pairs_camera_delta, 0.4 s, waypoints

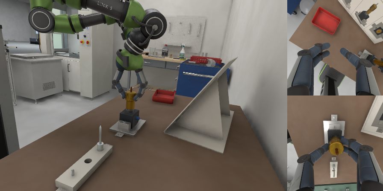R -45 -2 582, -1 95 32, 97 8 -22, 27, tips 0 -21 144, 12 22 146, -12 23 146. L -20 -179 821, 34 89 29, 17 24 -96, 25, tips 0 22 145, 12 -21 146, -12 -21 146. Base. Camera 296, 8 -95 -30

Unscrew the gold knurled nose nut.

R: position x=+2 y=+0 z=-1 rotation rx=+0.6 ry=-50.0 rz=-17.3 grip=-15 thumb thumb_x=+0 thumb_y=+21 thumb_z=-8 index index_x=+0 index_y=-19 index_z=-7 middle middle_x=+0 middle_y=-18 middle_z=-6 | L: position x=+0 y=+0 z=+0 grip=+1 thumb thumb_x=+0 thumb_y=+1 thumb_z=+0 index index_x=+0 index_y=+0 index_z=+0 middle middle_x=+0 middle_y=+0 middle_z=+0 | base forward=+0 left=+0 turn_left=+0.0
